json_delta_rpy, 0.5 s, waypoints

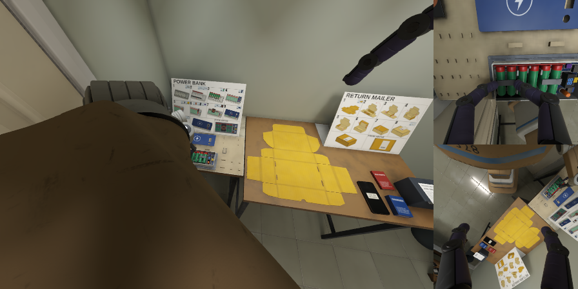R 279 59 599, 0 0 -100, 0 100 0, 126, tips 0 -74 146, 0 74 147. L 125 524 45, -1 0 -100, 79 -61 0, 27, tips 0 22 145, 0 -21 146. Base. Head 60 52. Camera 50 68 683, 30 53 -79, 87 -50 0

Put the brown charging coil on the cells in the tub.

{"right": {"position": {"x": -0.7, "y": -1.9, "z": 0.5}, "rotation": {"roll": 0.1, "pitch": -0.1, "yaw": 0.0}}, "left": {"position": {"x": -0.7, "y": -0.7, "z": 5.7}, "rotation": {"roll": 0.1, "pitch": 0.0, "yaw": 0.0}, "grip": 0.23, "thumb": {"thumb_x": 0.0, "thumb_y": 1.0, "thumb_z": 1.0}, "index": {"index_x": 0.0, "index_y": -1.0, "index_z": 0.2}}, "base": {"forward": -0.1, "left": -0.1, "turn_left": 0.0}}
